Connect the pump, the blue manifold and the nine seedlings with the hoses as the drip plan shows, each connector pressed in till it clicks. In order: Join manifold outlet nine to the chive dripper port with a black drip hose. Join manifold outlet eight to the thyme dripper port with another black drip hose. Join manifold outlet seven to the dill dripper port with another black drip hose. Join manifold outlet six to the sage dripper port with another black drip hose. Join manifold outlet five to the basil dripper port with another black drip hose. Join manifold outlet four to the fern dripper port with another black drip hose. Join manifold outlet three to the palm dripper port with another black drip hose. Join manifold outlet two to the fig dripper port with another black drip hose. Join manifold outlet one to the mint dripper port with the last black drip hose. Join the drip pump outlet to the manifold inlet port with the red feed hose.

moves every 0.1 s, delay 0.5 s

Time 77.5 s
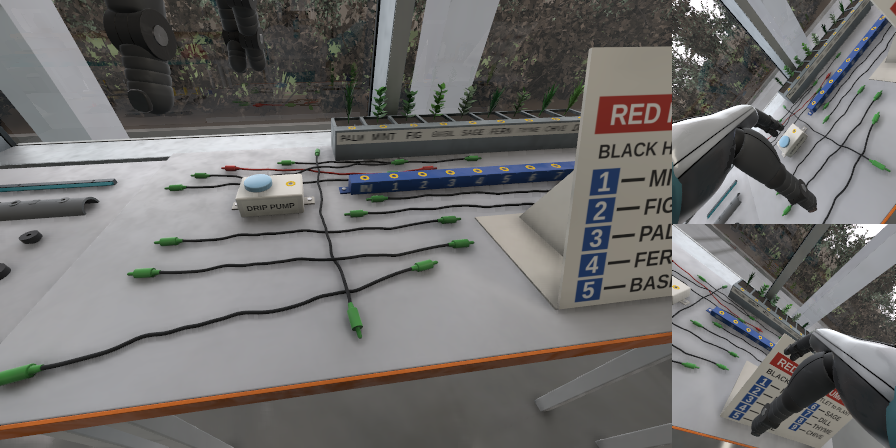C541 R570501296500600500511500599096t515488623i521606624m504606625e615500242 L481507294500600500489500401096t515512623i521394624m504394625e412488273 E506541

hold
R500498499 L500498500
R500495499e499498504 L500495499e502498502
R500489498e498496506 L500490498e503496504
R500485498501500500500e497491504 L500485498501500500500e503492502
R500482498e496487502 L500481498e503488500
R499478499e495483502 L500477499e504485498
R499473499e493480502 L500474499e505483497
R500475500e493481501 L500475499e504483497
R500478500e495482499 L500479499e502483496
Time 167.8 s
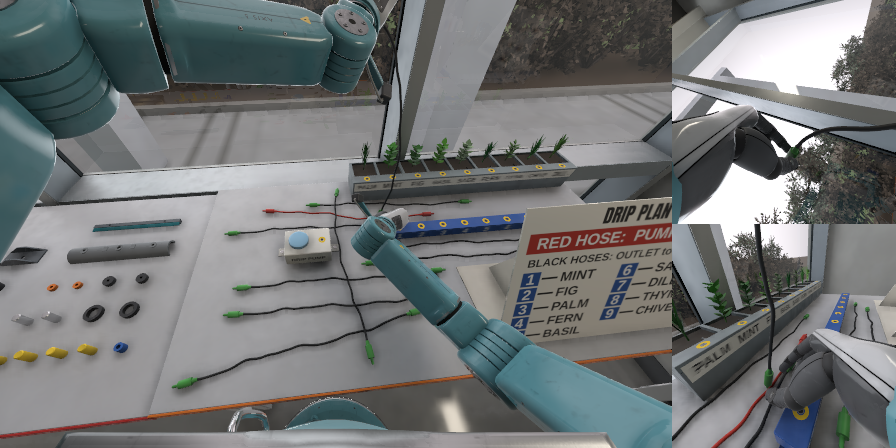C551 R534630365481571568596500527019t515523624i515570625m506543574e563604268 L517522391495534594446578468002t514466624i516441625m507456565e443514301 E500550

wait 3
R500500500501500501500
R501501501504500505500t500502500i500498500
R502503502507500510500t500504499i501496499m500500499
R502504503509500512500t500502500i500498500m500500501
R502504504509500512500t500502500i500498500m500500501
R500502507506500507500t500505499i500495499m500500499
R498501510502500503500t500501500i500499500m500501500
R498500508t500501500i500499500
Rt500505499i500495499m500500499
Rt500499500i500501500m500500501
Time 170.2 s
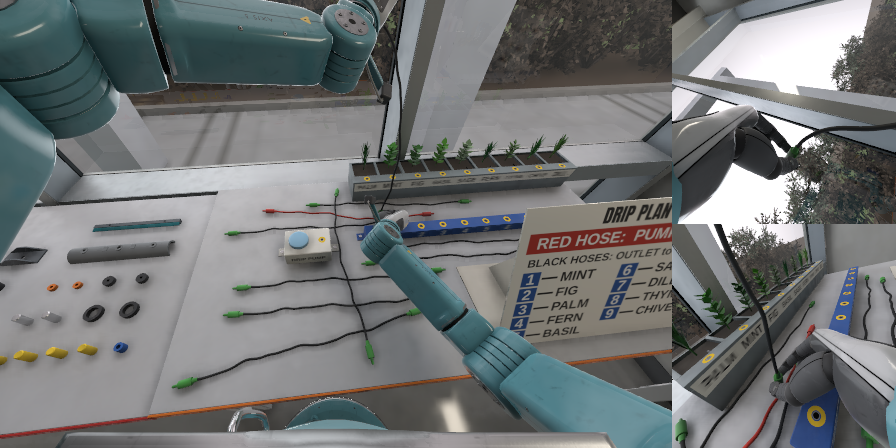C551 R534631369469556577595514528004t515533623i516561624m506544572e564605265 L517522391495534594446578468002t514466624i516441625m507456565e443514301 E500550

hold
hold
Rt500502500
Rt500506500i500497501
hold
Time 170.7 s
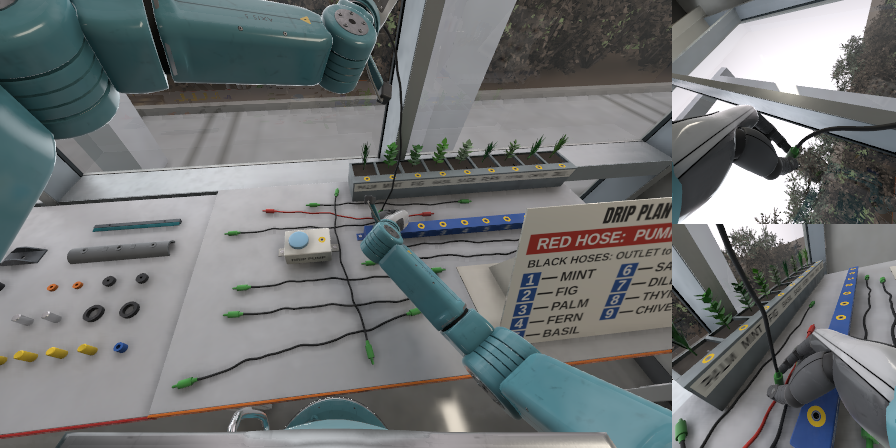C551 R534631369469556577595514527012t515528625i516566625m506544574e564605265 L517522391495534594446578468002t514466624i516441625m507456565e443514301 E500550

Rt500506500i500496500
Rt500505500i501493500
Rt500505500i501493500
Rt500502499i500498499
Rt500508497i500493497m500500499
Rt501514495i501488495m500500497
Rt502517494i503485494
Rm500500497
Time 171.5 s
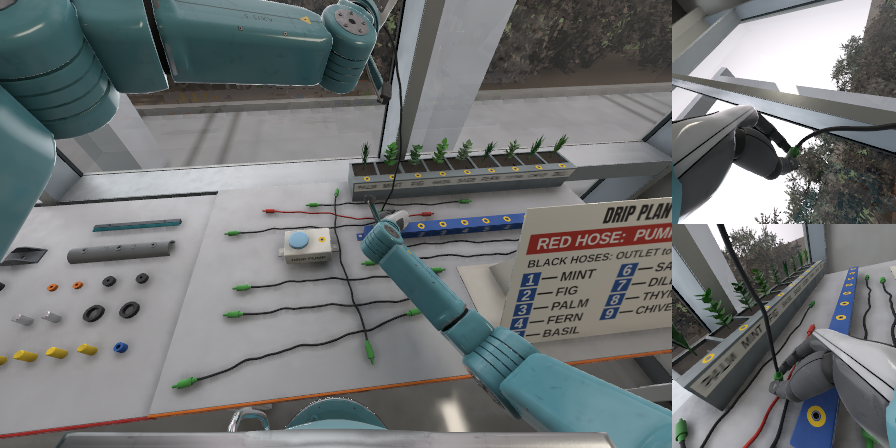C551 R534631369469556577595514528003t515535625i516562626m506544574e564605265 L517522391495534594446578468002t514466624i516441625m507456565e443514301 E500550

Ri503485495m500500497
Rm500500497
Rm500500497
hold
Rm500500497
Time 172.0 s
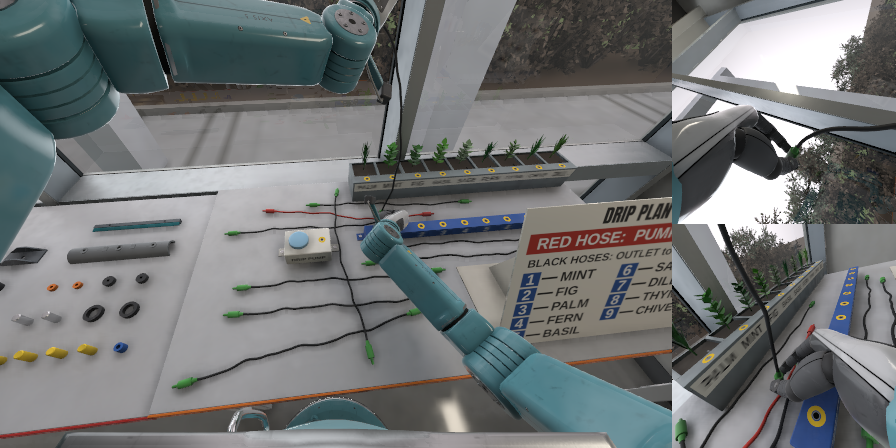C551 R534631369469556577595514527000t515536624i516560625m506544572e564605265 L517522391495534594446578468002t514466624i516441625m507456565e443514301 E500550

hold
hold
Rm500500497
hold
hold
hold
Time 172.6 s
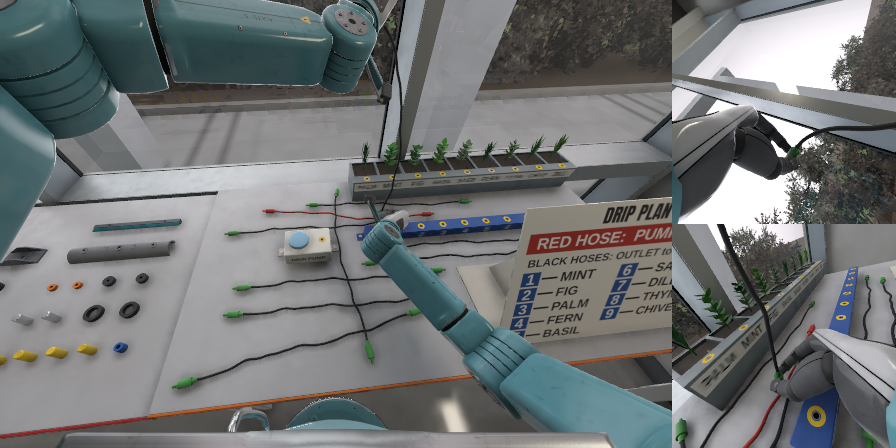C551 R534631369469556577595514528000t515537624i517560626m507544566e564605265 L517522391495534594446578468002t514466624i516441625m507456565e443514301 E500550

hold
hold
hold
hold
hold
hold
Rt503515495m500501500
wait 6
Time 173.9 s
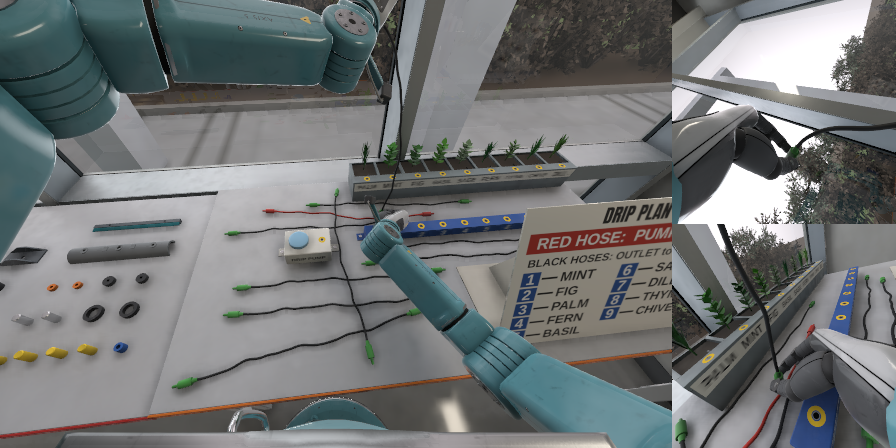C551 R534631369469556577595514528000t516537624i517560626m507544563e564605265 L517522391495534594446578468002t514466624i516441625m507456565e443514301 E500550

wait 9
Rt504515494
hold
hold
hold
hold
Rt501514495i501484494
hold
hold
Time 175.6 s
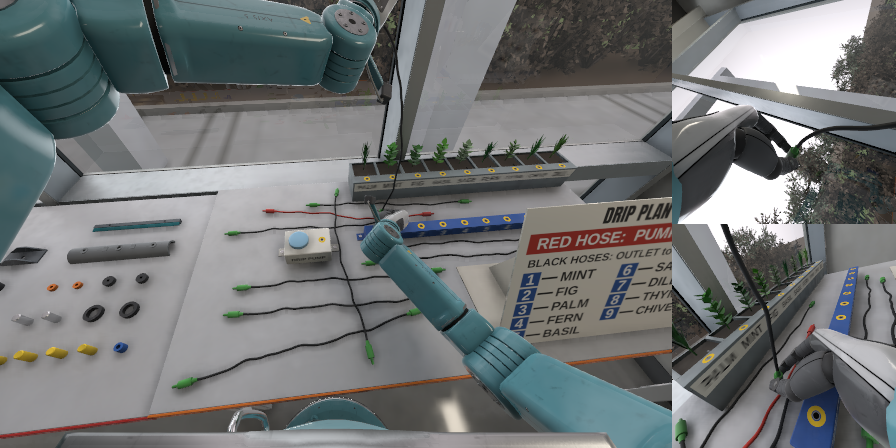C551 R534631369469556577595514527000t517537624i517560626m507545563e564605265 L517522391495534594446578468002t514466624i516441625m507456565e443514301 E500550

hold
hold
hold
hold
hold
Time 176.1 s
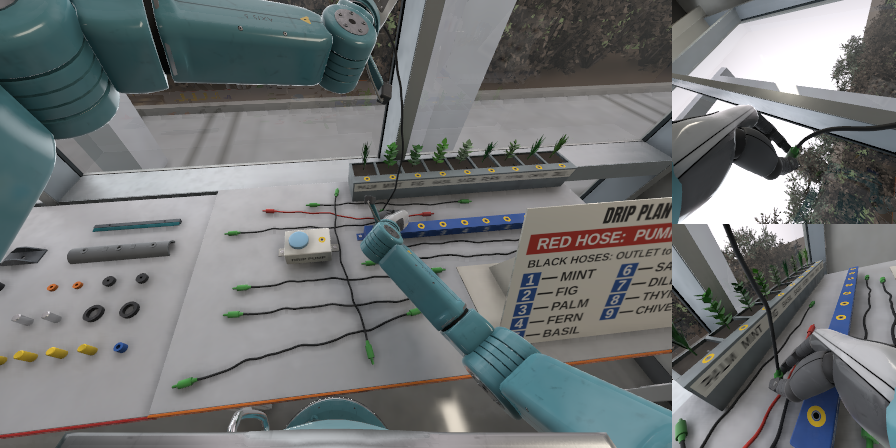C551 R534631369469556577595514528000t518537624i516560625m507545563e564605265 L517522391495534594446578468002t514466624i516441625m507456565e443514301 E500550

hold
hold
Rt500514495
hold
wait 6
Rt499514496
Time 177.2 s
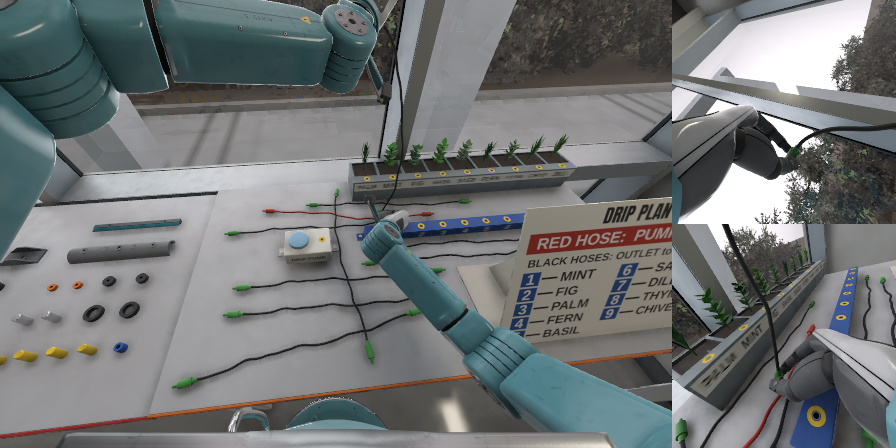C551 R534631369469556577595514528000t517537624i516560625m507545563e564605265 L517522391495534594446578468002t514466624i516441625m507456565e443514301 E500550

hold
hold
hold
hold
hold
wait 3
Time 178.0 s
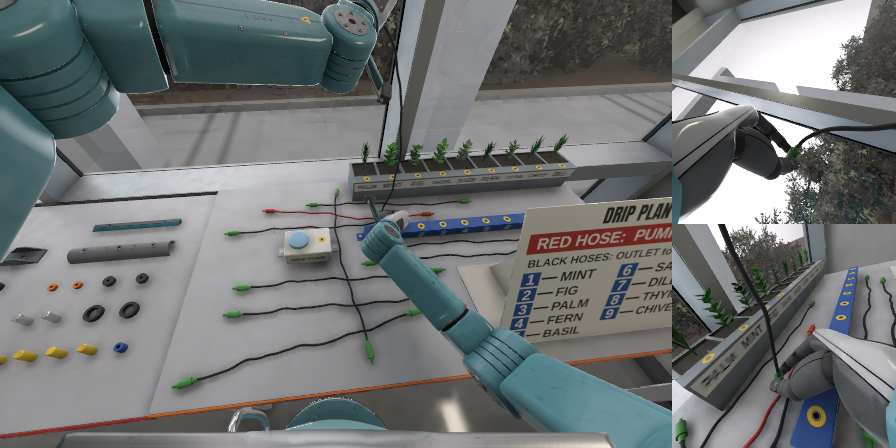C551 R534631369469556577595514528001t515537624i516560625m507545563e564605265 L517522391495534594446578468002t514466624i516441625m507456565e443514301 E500550

hold
R501485499501499500500 L500508500499500499500
R502469498502497499500e511498502 L501517499497500497500
R505458496503495498500t502513495i503485494e519497501 L502520498494500496500
R507452494505492498500i503486495e523497500 L503519498493500495500
R510450491507490498500i502486495e528497497 L504515496492501493500
R512450489508489497500t501513496e532495495 L506513495490501492500
R513451487510488496500i501487495e535493494 L506509495489500492500
R514451487511487496500e538490494 L507507495488500492500
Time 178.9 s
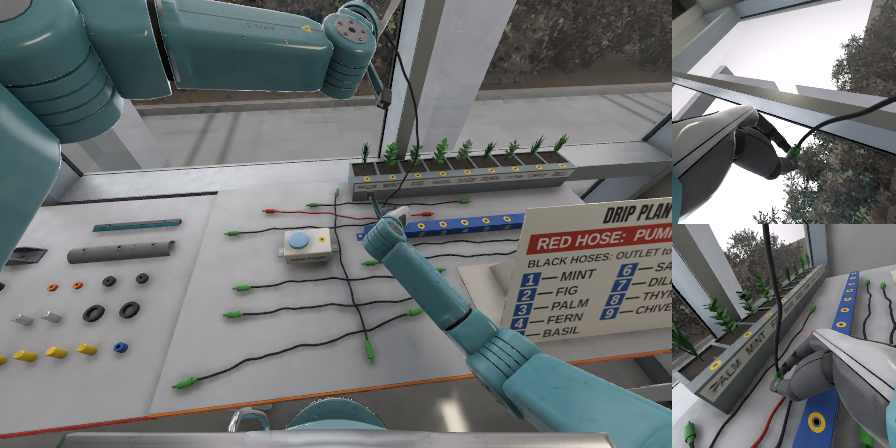C551 R534625369468555577595513529001t515537625i516560625m507545563e566605265 L517525390495536593447578467002t514466624i516441625m507456565e443516302 E500550

R515453488511486496500e539487494 L507505494488500491500
R515454490511486496500e540483495 L507505494488500490500
R515456492510486495500e539479496 L507506494487501490500
R514458495510486494500e537475497 L508507494486501489500
R513463499509487494500e534473498 L507507494486500489500
